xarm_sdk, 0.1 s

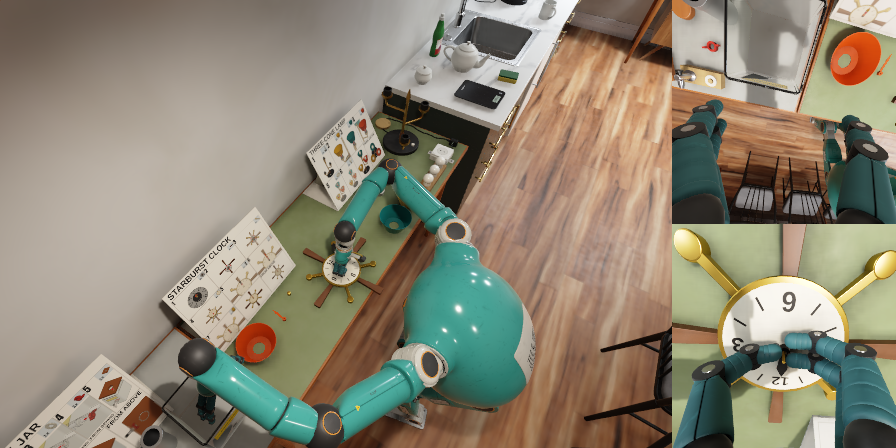R 434 -96 31, 1 1 -100, 0 100 1, 3, tips 0 -11 129, 12 9 130, -12 9 130. L 518 480 292, 0 0 -100, 0 -100 0, 126, tips 0 75 145, 12 -74 147, -12 -74 147. Base. Camera 163 603 1298, 24 -56 -80, -92 -39 0
right.set_servo_cartesian([434.2, -96.3, 30.9, 179.5, 0.3, 179.7])
right.set_gripper_position(18)
right.move_thumb(0.0, -10.8, 128.9)
right.move_index(11.5, 8.9, 130.2)
right.move_middle(-11.5, 9.1, 130.1)
left.set_servo_cartesian([517.8, 480.3, 291.7, 180.0, -0.1, 0.1])
left.set_gripper_position(850)
left.move_thumb(0.0, 75.1, 145.4)
left.move_index(11.5, -74.1, 146.5)
left.move_middle(-11.5, -74.1, 146.5)
base.move(0.0, 0.0, 0.0)

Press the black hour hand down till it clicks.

right.set_servo_cartesian([433.6, -97.6, 21.9, 179.7, -0.1, 179.7])
right.set_gripper_position(38)
right.move_thumb(0.0, -12.5, 131.2)
right.move_index(11.5, 9.2, 130.4)
right.move_middle(-11.5, 12.1, 132.3)
left.set_servo_cartesian([518.4, 480.1, 291.1, 180.0, 0.0, 0.0])
base.move(0.0, -0.2, 0.0)
